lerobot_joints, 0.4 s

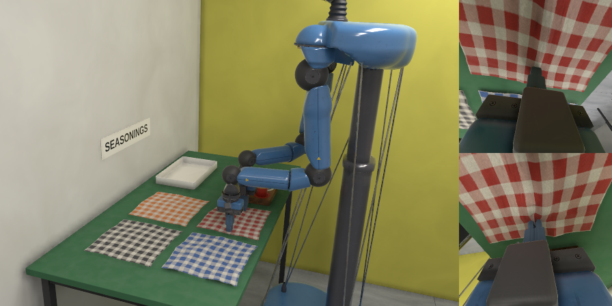R joints -48 3 88 0 -91 -41, 329 66 814, 1 1 -100, 100 -1 1, 3. L joints 11 -15 106 0 -91 -102, 333 264 813, 0 0 -100, -100 2 0, 0. Torso joints 764. Base. Camera -77 1690 1614, 27 -91 -31, -95 -30 4
{"right_j1.pos": -48.4, "right_j2.pos": 3.0, "right_j3.pos": 88.1, "right_j4.pos": 0.0, "right_j5.pos": -90.6, "right_j6.pos": -40.7, "right_grip.pos": 3, "left_j1.pos": 10.9, "left_j2.pos": -15.2, "left_j3.pos": 106.2, "left_j4.pos": 0.0, "left_j5.pos": -91.2, "left_j6.pos": -101.9, "left_grip.pos": 0, "t1.pos": 764.1, "forward.pos": 0.0, "left.pos": 0.0, "turn_left.pos": 0.0}

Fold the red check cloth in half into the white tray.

{"right_j1.pos": -48.4, "right_j2.pos": 3.0, "right_j3.pos": 87.9, "right_j4.pos": 0.0, "right_j5.pos": -90.7, "right_j6.pos": -40.7, "right_grip.pos": 3, "left_j1.pos": 11.2, "left_j2.pos": -15.5, "left_j3.pos": 107.9, "left_j4.pos": 0.3, "left_j5.pos": -91.9, "left_j6.pos": -101.7, "left_grip.pos": 21, "t1.pos": 764.0, "forward.pos": 0.0, "left.pos": 0.1, "turn_left.pos": 0.0}
